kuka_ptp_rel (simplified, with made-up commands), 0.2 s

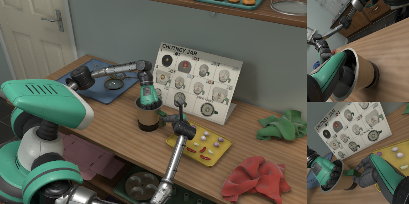R joints 104 45 -56 91 110 -61 57, 638 -36 93, -35 85 -41, 93 25 -28, 9, tips 15 30 124, 16 64 125, 6 45 63, -10 43 56, -22 42 51. L joints 128 33 -79 78 127 -86 -67, 597 53 60, 14 -6 -99, 41 91 0, 24, tips 15 -20 125, 15 -73 125, 6 -44 72, -10 -41 62, -21 -39 58. Torso joints 36. Base. Camera 160 -889 878, 36 73 -58, 90 -44 0

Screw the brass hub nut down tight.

R: PTP_REL {A1 -0.02, A2 -0.01, A3 0.02, A4 -0.11, A5 0.06, A6 -0.03, A7 -0.10}
R: GRIP(0.0)
L: PTP_REL {A1 2.70, A2 5.42, A3 -2.73, A4 10.31, A5 -7.59, A6 10.99, A7 22.09}
L: GRIP(23.0)
L: SET_ring({ring_x 0.0, ring_y 0.0, ring_z 1.3})
L: SET_little({little_x -0.5, little_y 0.1, little_z 1.0})
